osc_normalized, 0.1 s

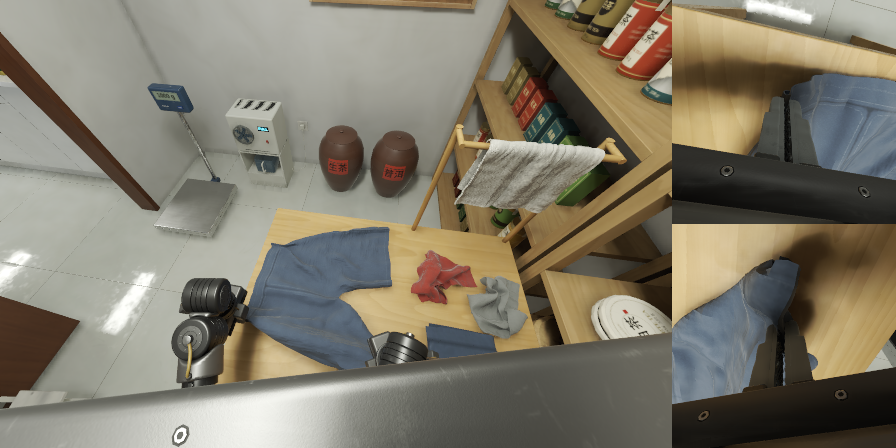R 187 -119 906, 9 5 -99, -97 -21 -10, 4. L 336 239 887, 4 -1 -100, 96 -28 5, 3. Base. Head -6 54. Camera 122 -7 1600, 58 -6 -81, -10 -100 0

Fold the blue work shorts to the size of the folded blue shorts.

[0.071, -0.016, 0.055, 0.020, -0.052, -0.036, 1.00, 0.056, -0.014, 0.036, -0.010, -0.022, -0.003, 1.00, 0.000, 0.000, 0.000, 0.000, 0.000]
